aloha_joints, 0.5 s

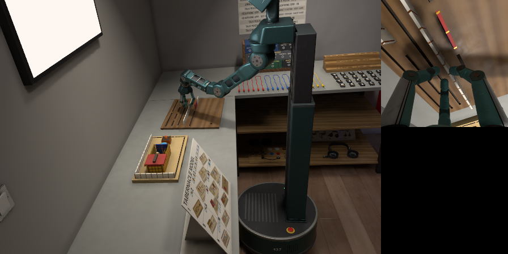R joints 28 45 63 -20 -74 -149, 579 -308 70, 0 1 -100, -51 86 1, 23, tips 0 -20 153, 17 10 152, -17 10 153. Torso joints 635. Base. Camera 107 1624 992, 21 -85 -48, -98 -17 -11
[0.493, 0.782, 1.108, -0.350, -1.288, -2.602, 0.16, 0.000, -0.020, 0.153, 0.017, 0.010, 0.152, -0.017, 0.010, 0.153, 0.635, 0.000, 0.000, 0.000]

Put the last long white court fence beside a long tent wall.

[0.488, 0.766, 1.073, -0.371, -1.242, -2.572, 0.16, 0.000, -0.020, 0.153, 0.017, 0.010, 0.153, -0.018, 0.010, 0.153, 0.635, 0.000, 0.000, 0.000]
